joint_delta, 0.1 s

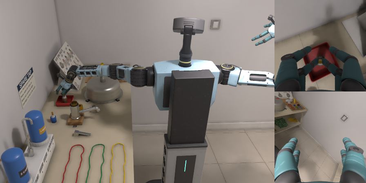R joints 92 121 -35 97 -48 95 -141, 265 -500 1352, 79 29 -53, 55 -72 42, 112, tips 19 -66 131, 19 66 131, -19 66 131, -19 -66 131. L joints 74 21 93 54 -67 -51 74, 456 755 902, 24 49 -84, 90 -43 0, 44, tips 18 30 131, 19 -30 131, -19 -10 130, -19 11 130. Torso joints 709. Base. Camera -1166 326 1808, 87 -6 -49, -7 -100 0

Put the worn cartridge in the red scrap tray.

R499500501500500500500500 L503499503504501501516503t500502500i500497500m500498500r500503500 B500500500
